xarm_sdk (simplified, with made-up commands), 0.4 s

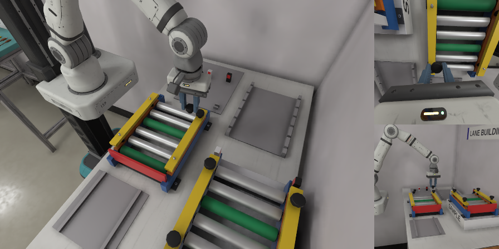R 562 1 1031, -1 1 -100, -98 -19 0, 28. Base. Camera 797 -386 1501, -34 53 -78, 86 51 -3
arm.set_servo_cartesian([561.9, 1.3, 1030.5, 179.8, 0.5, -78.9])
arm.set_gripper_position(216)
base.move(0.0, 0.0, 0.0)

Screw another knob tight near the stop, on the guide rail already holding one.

arm.set_servo_cartesian([582.2, -104.3, 1039.3, 180.0, 0.2, -60.9])
arm.set_gripper_position(6)
base.move(-0.2, 0.0, 0.0)
